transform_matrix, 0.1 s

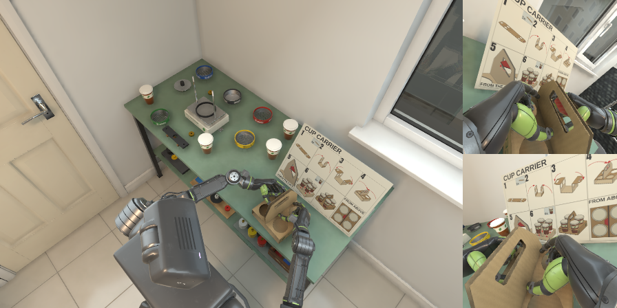R 541 -8 65, 9 79 -61, 99 -12 0, 46, tips 16 5 124, 16 88 125, 6 43 74, -10 40 66, -21 39 60. L 542 40 85, -11 -93 -35, -99 12 0, 47, tips 16 -5 125, 15 -89 126, 6 -43 74, -10 -40 66, -21 -39 60. Base. Camera -12 -273 1266, 40 43 -81, 71 -70 -3
right matrix: 0.077 0.993 0.093 0.541 0.606 -0.121 0.786 -0.008 0.792 -0.004 -0.611 0.065; gripper: 0.046; thumb: 0.016 0.005 0.124; index: 0.016 0.088 0.125; middle: 0.006 0.043 0.074; ring: -0.010 0.040 0.066; little: -0.021 0.039 0.060
left matrix: -0.037 -0.993 -0.111 0.542 -0.344 0.117 -0.932 0.040 0.938 0.003 -0.346 0.085; gripper: 0.047; thumb: 0.016 -0.005 0.125; index: 0.015 -0.089 0.126; middle: 0.006 -0.043 0.074; ring: -0.010 -0.040 0.066; little: -0.021 -0.039 0.060
base: 0.000 0.000 0.000

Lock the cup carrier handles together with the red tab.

right matrix: 0.077 0.993 0.093 0.542 0.605 -0.121 0.787 -0.008 0.792 -0.005 -0.610 0.065; gripper: 0.047; index: 0.015 0.089 0.125; middle: 0.006 0.044 0.074; little: -0.022 0.039 0.060
left matrix: -0.020 -0.993 -0.116 0.537 -0.212 0.118 -0.970 0.042 0.977 0.005 -0.213 0.092
